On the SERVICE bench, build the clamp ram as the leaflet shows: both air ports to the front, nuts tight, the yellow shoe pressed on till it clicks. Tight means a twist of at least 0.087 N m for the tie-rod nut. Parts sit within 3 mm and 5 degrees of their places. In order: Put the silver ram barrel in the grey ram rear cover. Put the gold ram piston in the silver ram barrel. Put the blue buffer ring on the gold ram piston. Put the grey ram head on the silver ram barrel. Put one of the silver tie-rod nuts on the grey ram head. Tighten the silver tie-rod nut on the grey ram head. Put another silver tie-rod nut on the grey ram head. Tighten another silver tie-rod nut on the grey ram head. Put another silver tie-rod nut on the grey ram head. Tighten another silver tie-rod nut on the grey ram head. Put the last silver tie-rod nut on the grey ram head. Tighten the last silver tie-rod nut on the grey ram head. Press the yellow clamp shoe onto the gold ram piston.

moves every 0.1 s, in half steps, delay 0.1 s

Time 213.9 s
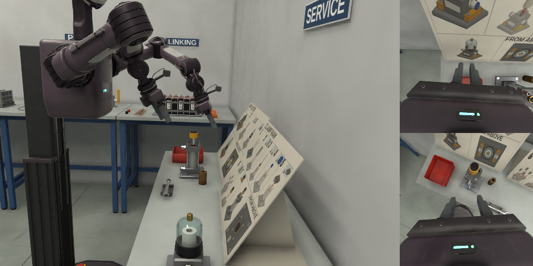C512 R471555550544587524548500412050e454476464 L522573606545589497494500400015e448485664

hold
hold
hold
hold
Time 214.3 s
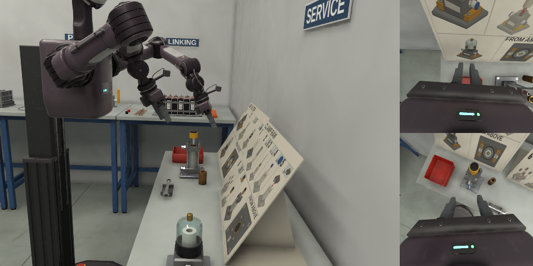C512 R471555550544587524548500412050e454476464 L522573606545589497494500400015e448485664

hold
hold
hold
hold
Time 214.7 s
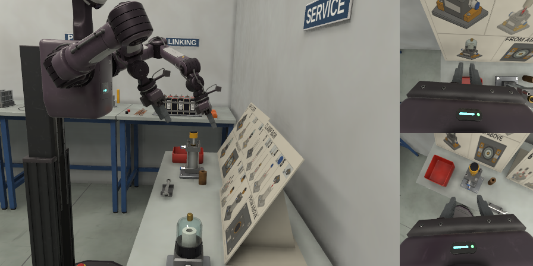C512 R471555550544587524548500412050e454476464 L522573606545589497494500400015e448485664

done
